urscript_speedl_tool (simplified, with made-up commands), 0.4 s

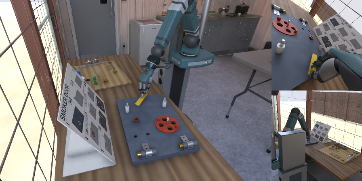R 62 513 807, 0 100 0, -67 0 -75, 7, tips 17 33 124, 24 57 126, 7 54 125. Base. Camera 581, 1 53 85, 100 -1 0

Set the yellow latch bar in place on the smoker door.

speedl(in_tool([0.067, 0.023, 0.012, 0.01, 0.00, -0.13]), a=5)
rq_move(255)
set_thumb([0.000, 0.000, 0.000])
set_index([0.000, 0.000, 0.000])
set_middle([0.000, 0.000, 0.000])
set_base([0.000, 0.000, 0.000])
